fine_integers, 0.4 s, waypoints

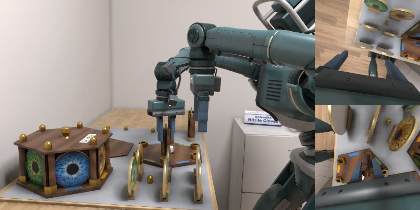R 471 88 109, 0 0 -100, 90 44 0, 27. L 385 288 207, 0 0 -100, 0 -100 0, 110. Base. Camera 467 1045 373, 3 -99 -17, -100 -4 1
47080,8762,10930,-16555,-26683,62,2731,38515,28810,20678,31412,1,2,11000,0,0,0

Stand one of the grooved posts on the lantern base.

47085,8770,9917,-16644,-26660,-37,0,38637,28724,20741,31412,0,-2,11000,-15,-23,-1
